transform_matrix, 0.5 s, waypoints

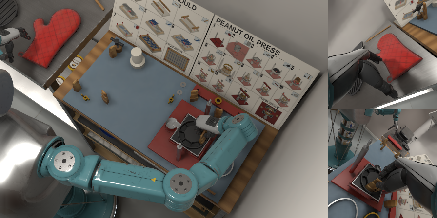R 375 -524 158, -1 2 -100, 20 98 2, 5, tips 15 37 125, 24 56 126, 6 58 125. L 415 281 122, 0 0 -100, -100 0 0, 96, tips 15 12 123, 21 -106 124, 4 -106 125. Base. Camera -57 -578 1387, 34 16 -92, 42 -91 -1
right matrix: -0.979 0.202 -0.014 0.375 0.202 0.979 0.023 -0.524 0.018 0.019 -1.000 0.158; gripper: 0.005; thumb: 0.015 0.037 0.125; index: 0.024 0.056 0.126; middle: 0.006 0.058 0.125
left matrix: 0.000 -1.000 0.000 0.415 -1.000 0.000 0.000 0.281 0.000 0.000 -1.000 0.122; gripper: 0.096; thumb: 0.015 0.012 0.123; index: 0.021 -0.106 0.124; middle: 0.004 -0.106 0.125
base: 0.000 0.000 0.000

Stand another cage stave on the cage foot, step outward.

right matrix: -0.978 0.206 -0.015 0.376 0.206 0.978 0.023 -0.524 0.019 0.019 -1.000 0.169; gripper: 0.015; thumb: 0.015 0.031 0.125; index: 0.024 0.063 0.126; middle: 0.006 0.064 0.125
